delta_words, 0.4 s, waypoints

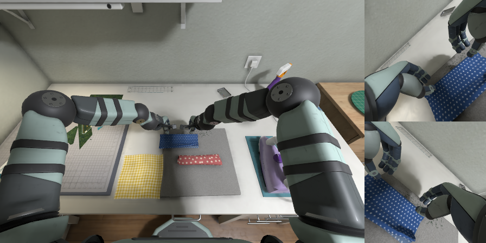R 43 628 434, -20 98 -8, -1 8 100, 14, tips 13 27 104, 18 53 105, 3 55 105, -11 53 102. L -71 627 431, 22 97 -10, -2 -9 -100, 16, tips 13 -26 104, 17 -55 105, 3 -54 105, -10 -53 102. Base. Head 0 52. Camera 817, 0 79 61, 100 0 0

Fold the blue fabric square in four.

R right 1 down 1 near 4 tipnear 1 close 5t500501499i500500500m500498499r500501500 L down 1 near 4 tipnear 1 close 2t500499500i500502500m500499500r500499500 B500500500
